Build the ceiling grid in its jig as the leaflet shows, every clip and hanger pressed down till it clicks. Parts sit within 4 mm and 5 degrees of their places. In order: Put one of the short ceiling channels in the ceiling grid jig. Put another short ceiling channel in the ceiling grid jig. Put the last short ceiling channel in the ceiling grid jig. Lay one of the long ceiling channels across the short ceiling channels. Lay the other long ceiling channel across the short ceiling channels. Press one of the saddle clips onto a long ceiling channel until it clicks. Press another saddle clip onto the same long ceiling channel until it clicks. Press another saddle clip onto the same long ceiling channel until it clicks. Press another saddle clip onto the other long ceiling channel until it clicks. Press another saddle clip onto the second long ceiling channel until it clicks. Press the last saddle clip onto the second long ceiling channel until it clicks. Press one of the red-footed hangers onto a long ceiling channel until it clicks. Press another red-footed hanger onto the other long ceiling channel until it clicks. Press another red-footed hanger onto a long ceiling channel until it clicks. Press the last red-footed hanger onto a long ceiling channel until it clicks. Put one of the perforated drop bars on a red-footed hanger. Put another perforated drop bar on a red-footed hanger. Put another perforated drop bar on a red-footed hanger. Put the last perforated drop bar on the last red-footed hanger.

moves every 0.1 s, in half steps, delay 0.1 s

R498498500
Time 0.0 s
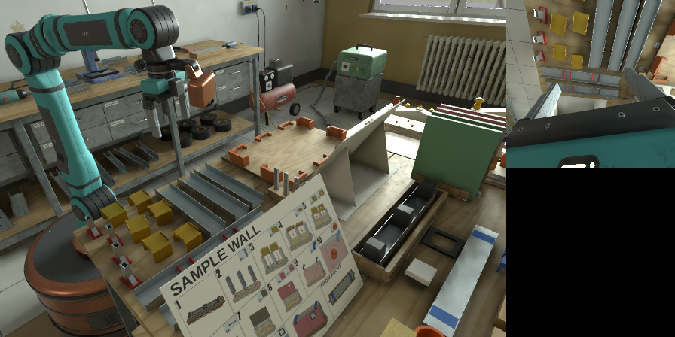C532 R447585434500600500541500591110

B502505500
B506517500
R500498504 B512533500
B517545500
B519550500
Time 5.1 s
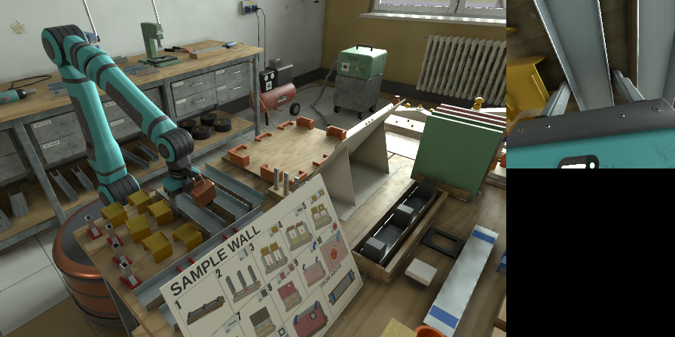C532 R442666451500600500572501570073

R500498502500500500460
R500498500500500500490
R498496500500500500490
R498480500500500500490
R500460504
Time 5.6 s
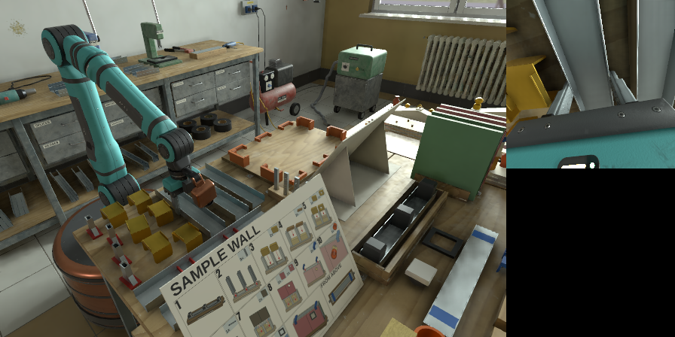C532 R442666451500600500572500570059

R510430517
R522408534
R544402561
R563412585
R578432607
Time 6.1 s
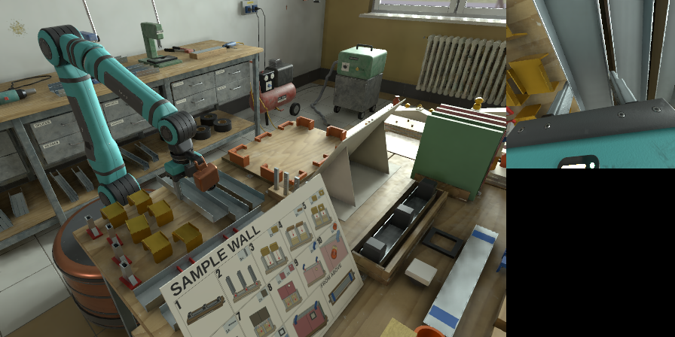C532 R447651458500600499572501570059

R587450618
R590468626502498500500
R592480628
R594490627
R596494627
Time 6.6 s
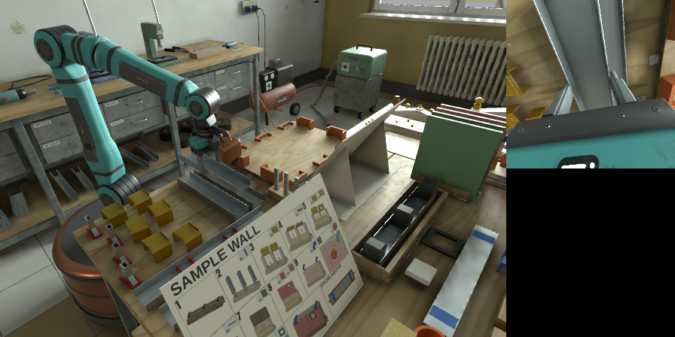C532 R465644481499600499571501570059

R596498627
R598498627
R600498625
R604498622
R607500618502498500500
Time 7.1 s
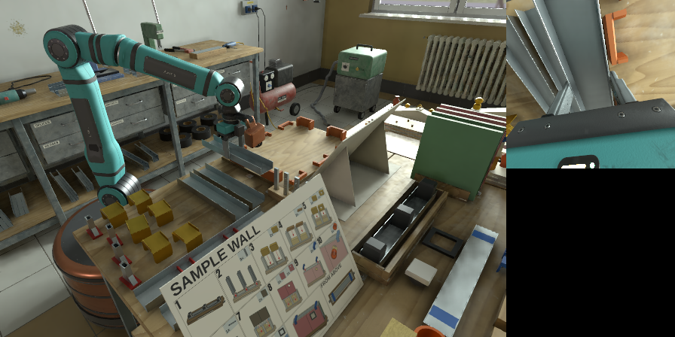C532 R484644505499600499571501570059

R609500616
R611500613
R613498613
R616498609
R618498606
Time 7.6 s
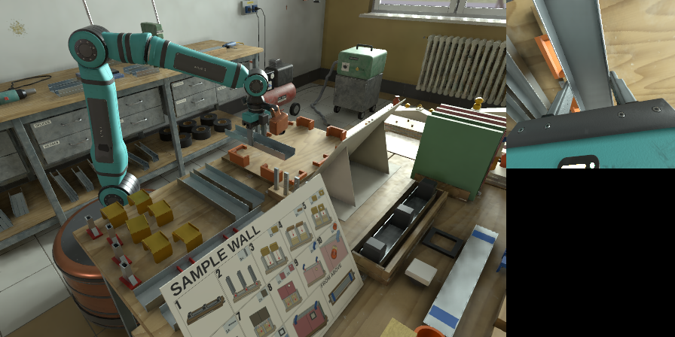C532 R506644526499600499571501571059

R620500604
R621500602
R623500600
R625498595
R625500595502498498500
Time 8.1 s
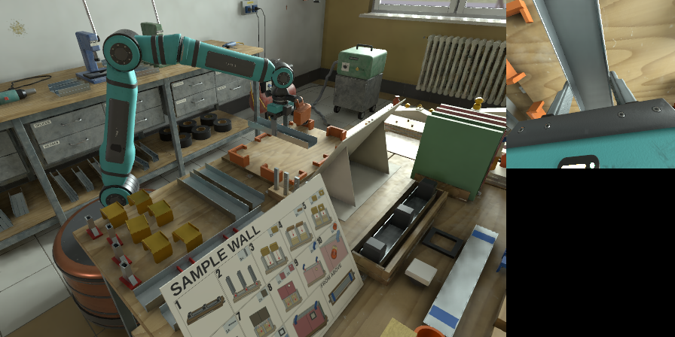C532 R530644546499600500571501571059

R624502593
R624508593
R622514592
R615524586
R602534576
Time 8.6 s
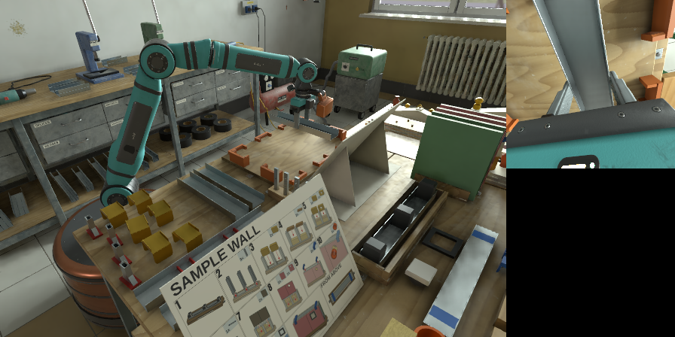C532 R554646564499600500570500571059

R571542556
R542546531
R516532514
R504516503
hold
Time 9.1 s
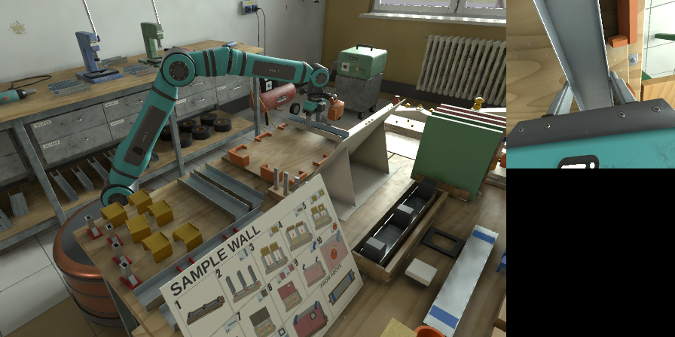C532 R564654571500600500570500571059

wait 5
R496494499
hold
hold
R496504499
R494516499498502500500
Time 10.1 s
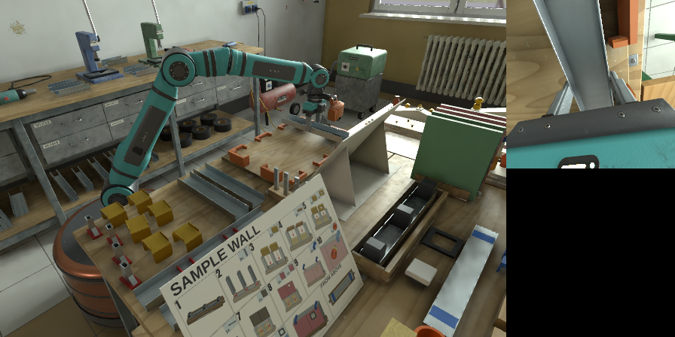C532 R564655571500600500570500571059

R494526499
R496532499
R496530499
R498528498
hold
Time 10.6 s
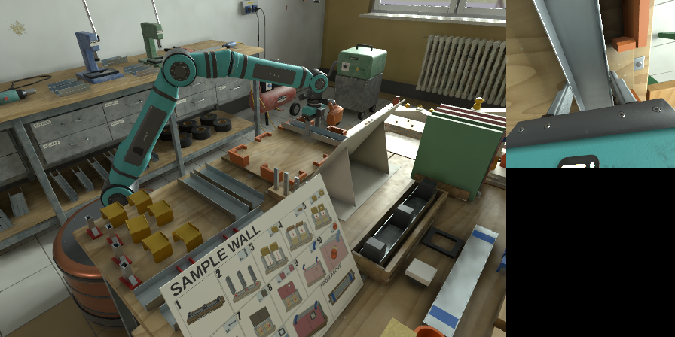C532 R563660571500600499571501571059

R498510498
hold
hold
hold
R496498499500500500512
hold
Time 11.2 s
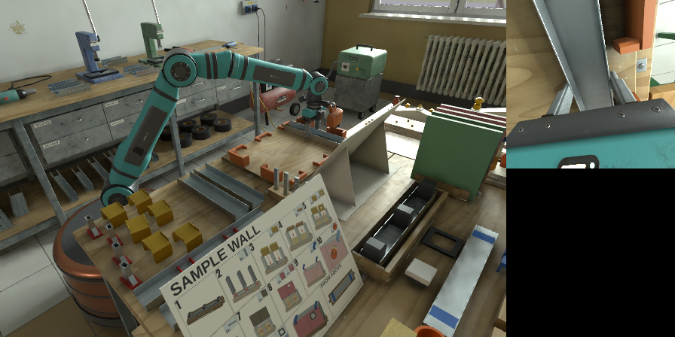C532 R563662571500600500571500571059

hold
R498496500
R498494500
R498480500
R498462498
R495438493
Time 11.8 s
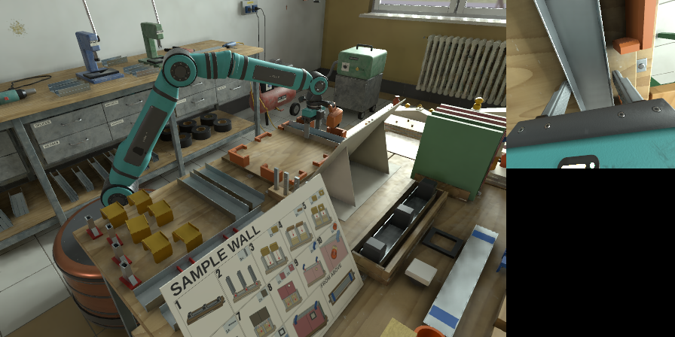C532 R563661571500600500571501571071

R487422479500500500497
R474424451
R456436419
R442458390
R430472376
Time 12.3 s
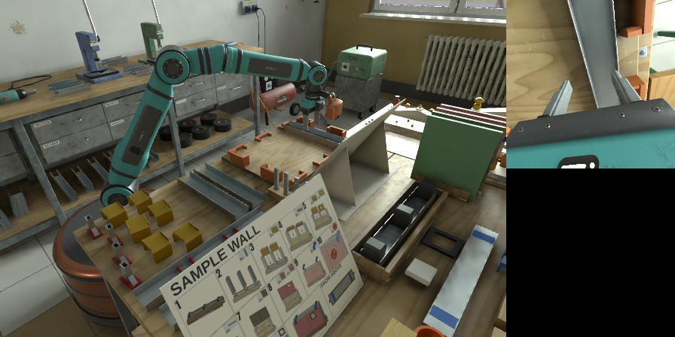C532 R558648561500600500571500571068

R420484373
R412490376
R405492381
R397494386
R394494390
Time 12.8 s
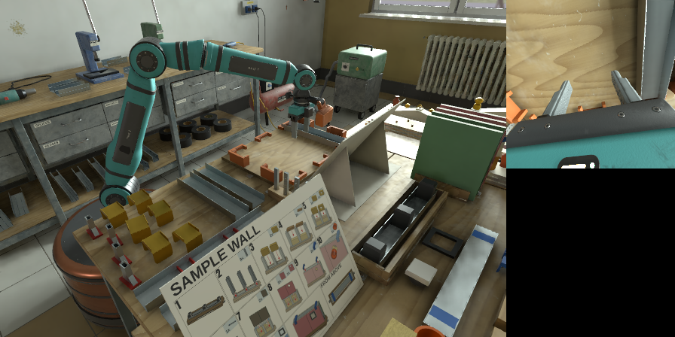C532 R542647537500600500570500571068

R388494393
R385494397
R381492400
R379492402500498500500
R377494404
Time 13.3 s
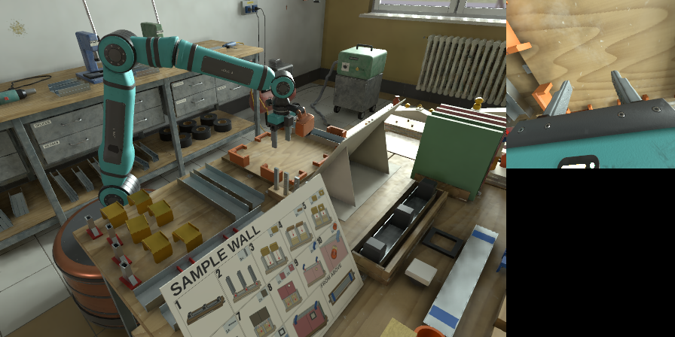C532 R520646517500600500570500571068

R378494406
R376496407
R376494409
R376496409
R376498409
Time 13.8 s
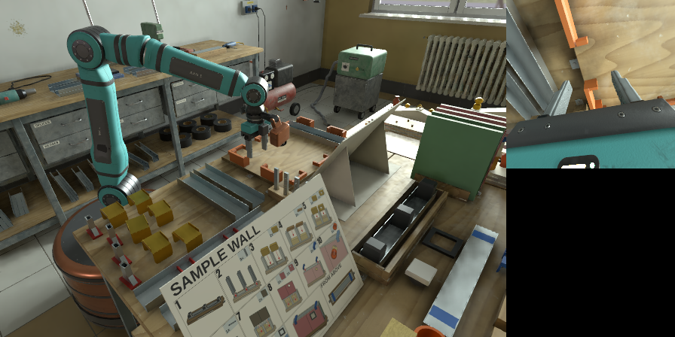C532 R496645500500600500570500572068

R376500411
R385504415
R396510426
R425520445
R449526464
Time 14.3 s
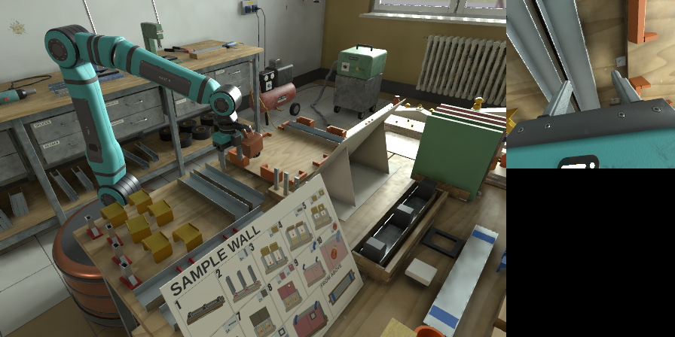C532 R475647484500600501570500571068

R475522481
hold
R496504499
hold
hold
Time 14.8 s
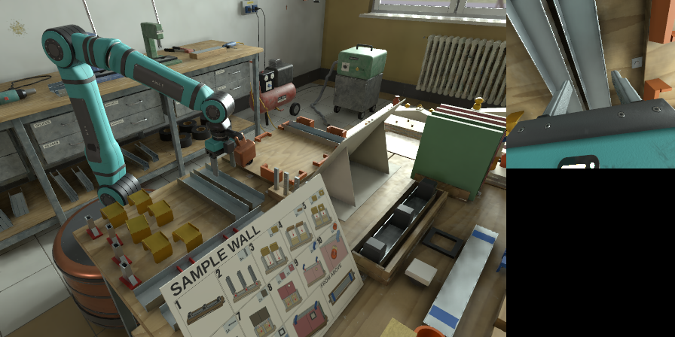C532 R472650482500600500570500572068

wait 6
R500514502
R500532502
R500558502
R500574502
R498572502
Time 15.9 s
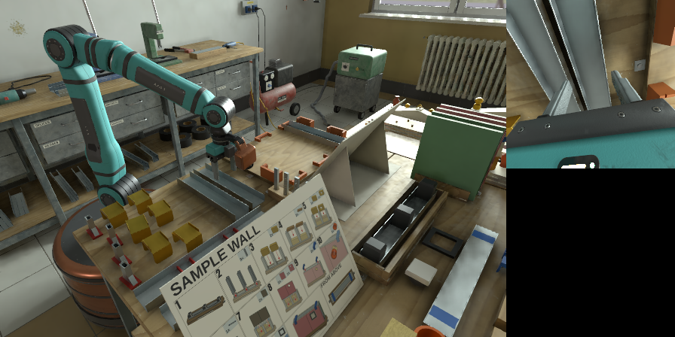C532 R472657482500600500570500572068

R498562500
R498538500
R498520500
hold
R498500500500500500460
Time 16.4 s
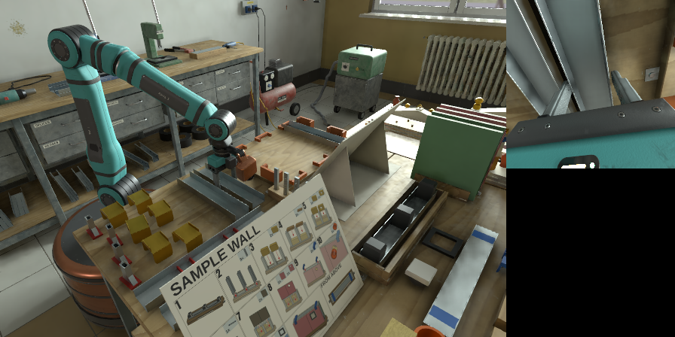C532 R472666482500600500570500572068

R498498500500500500460
R498498500500500500460
R498496500500500498490
R498494500500500498490
R498480500500500500490
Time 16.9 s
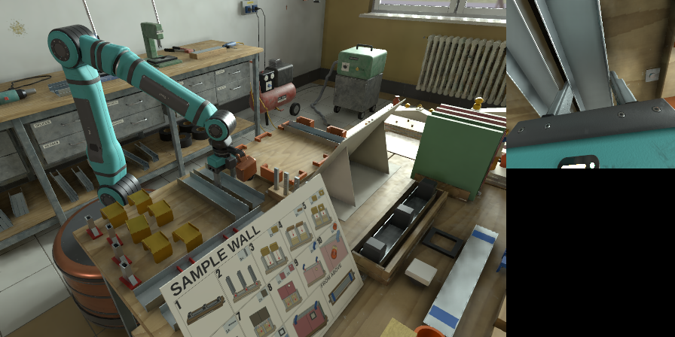C532 R472665482500600500570500572059

R500460502
R503428508500500500500
R506404517
R513392541
R524398566
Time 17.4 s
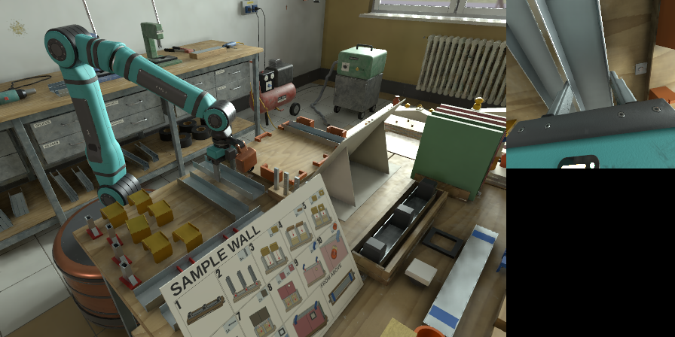C532 R473653484500600500570500571059

R540424596
R555454616
R572480624
R586492622
R599498615
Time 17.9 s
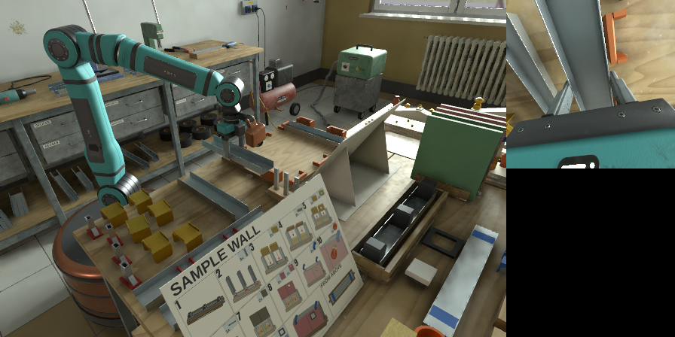C532 R484644505500600499570501572059

R610498607
R617498600
R622498594
R626500589
R627502585
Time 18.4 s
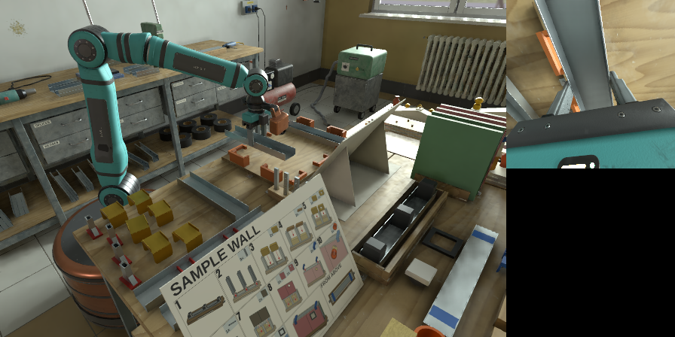C532 R506643524500600499570501572059

R629506583
R627512581
R618526574
R603538564
R572548544
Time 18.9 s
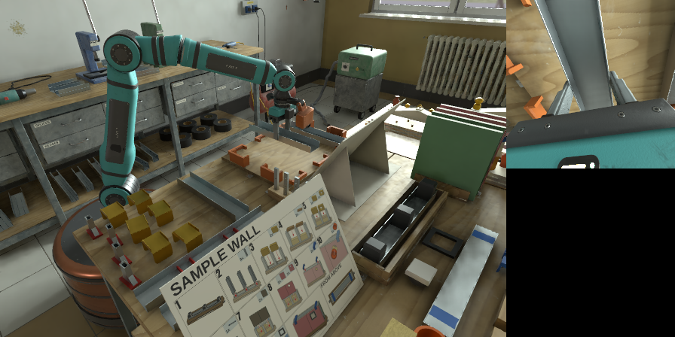C532 R530647539499600500570501572059

R539548525
R515536510
R502518504
hold
hold
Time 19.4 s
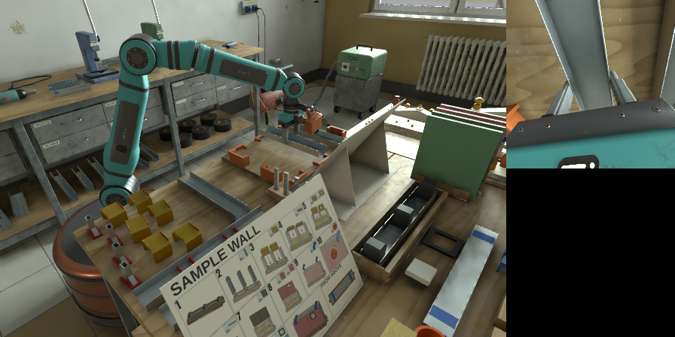C532 R536654542500600500570500572059

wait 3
R498496498
hold
hold
R496506499
R496516499
R496526499
R498532498
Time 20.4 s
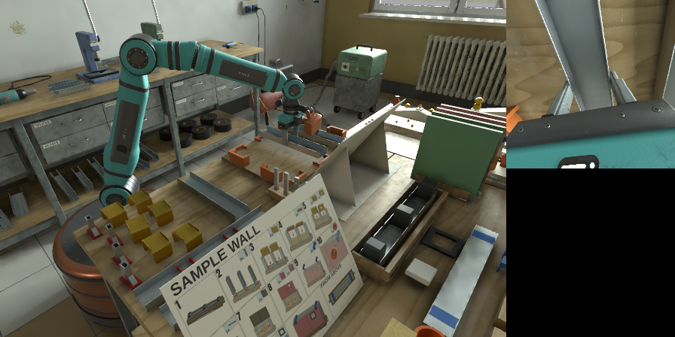C532 R535656542500600500570500572059

R498530498
R498528498
R498518498
hold
hold
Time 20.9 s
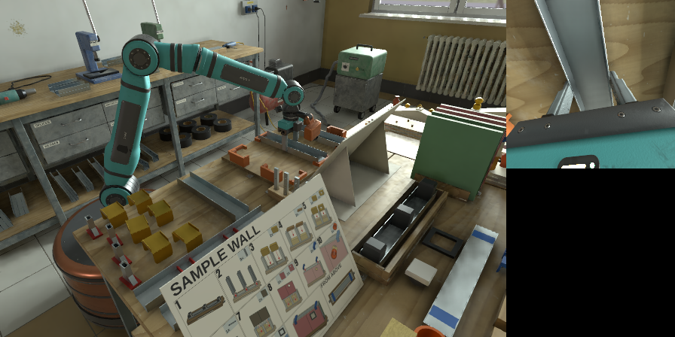C532 R536662542500600500570500571059

R498498500500500500500
hold
hold
R498498500500500500512
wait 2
R498498498
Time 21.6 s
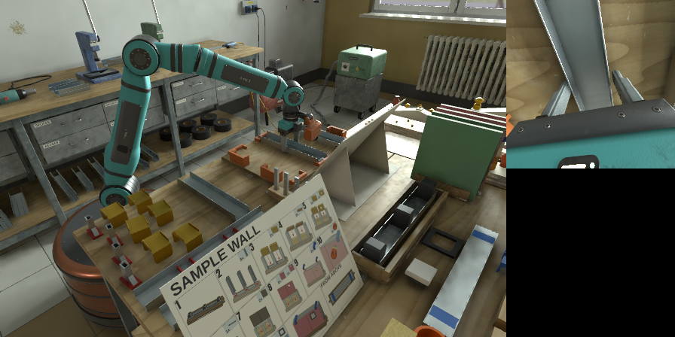C532 R536662542500600500570500571071

R498488498
R498472498
R493450495
R486428488
R468422470
R443424445
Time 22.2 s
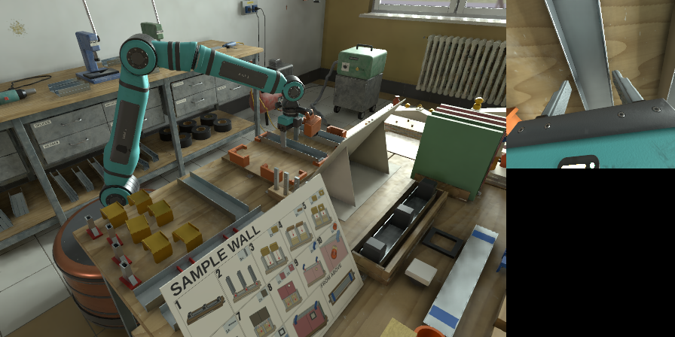C532 R534654541500600500570500571071

R420440421
R402454405
R394468396
R390478395
R390486393
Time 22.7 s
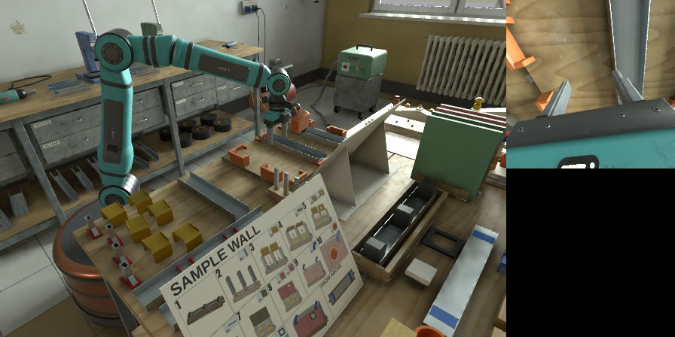C532 R517645524500600500570500571071

R388490393
R388492391
R388494391
R388496391
R388498393
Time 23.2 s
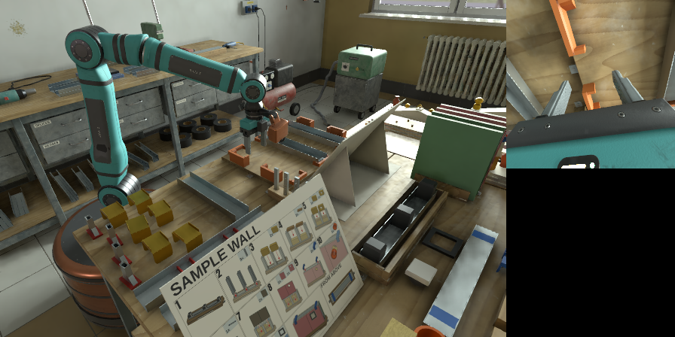C532 R496644503500600500570500571071

R388500393
R388500393
R388502391
R390504391
R392508396
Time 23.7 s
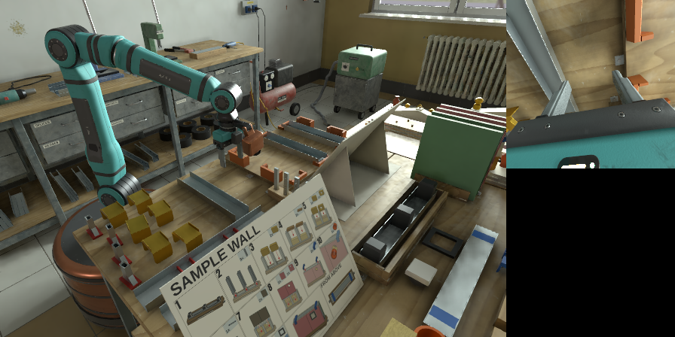C532 R474644482500600501570500571071

R399514404
R418522421
R443530447
R468530470
hold
